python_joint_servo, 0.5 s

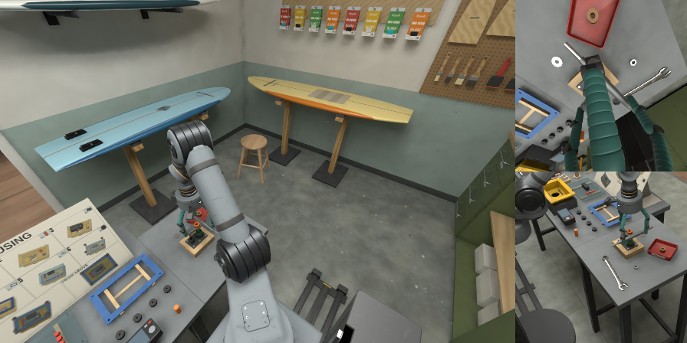R joints 40 -23 40 108 -9 36 -27, 527 -207 105, 0 0 -100, -1 -100 0, 114. Torso joints 828. Base. Camera -9 100 853, 46 -63 -63, -81 -59 0
arm.servo_j([0.702, -0.402, 0.703, 1.893, -0.154, 0.633, -0.464])
arm.gripper.move(0.114)
torso.move(0.828)
base.move(0.000, 0.000, 0.000)

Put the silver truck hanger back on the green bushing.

arm.servo_j([0.702, -0.402, 0.734, 1.897, -0.142, 0.592, -0.454])
arm.gripper.move(0.095)
